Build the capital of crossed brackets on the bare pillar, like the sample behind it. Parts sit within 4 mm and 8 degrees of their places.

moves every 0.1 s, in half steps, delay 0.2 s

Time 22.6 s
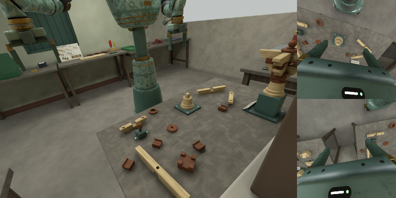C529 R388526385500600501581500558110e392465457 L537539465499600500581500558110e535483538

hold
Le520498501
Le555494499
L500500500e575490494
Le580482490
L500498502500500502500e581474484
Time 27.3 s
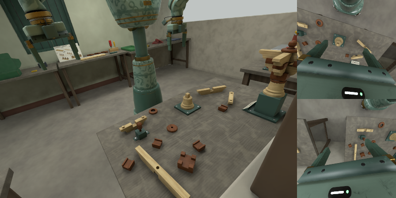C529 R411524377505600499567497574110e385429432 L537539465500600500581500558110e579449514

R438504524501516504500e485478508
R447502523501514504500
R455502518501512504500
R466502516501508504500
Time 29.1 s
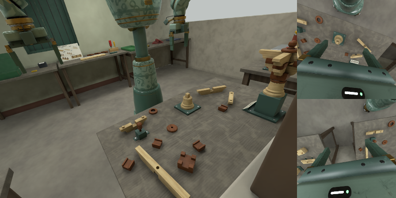C529 R395526375500600501579499561110e384421426 L541539461500600500579500561110e581449511

B522490519
B518492516
B513494512
hold
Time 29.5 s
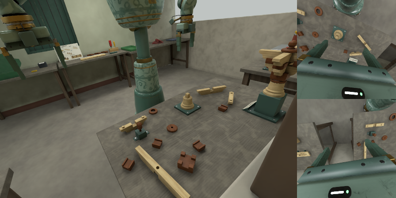C529 R408526359500600501575499566110e394421409 L548539454499600500575500566110e585449506

hold
R497496508498500500500
hold
hold
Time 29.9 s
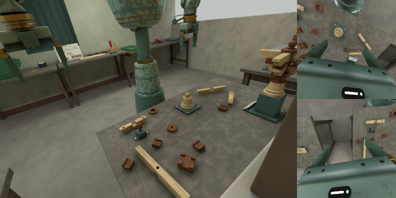C529 R412527353500600501574499568110e397421403 L551539451499600501574500568110e586449505

hold
hold
hold
hold
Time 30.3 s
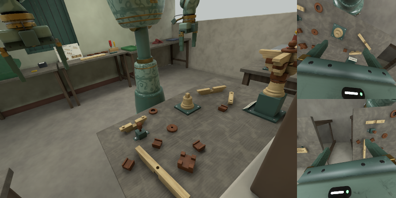C529 R412526354500600501574500568110e397421403 L550539452500600500574500568110e586449505

hold
hold
Re498502502 Le504502501
R500498500 L500498500
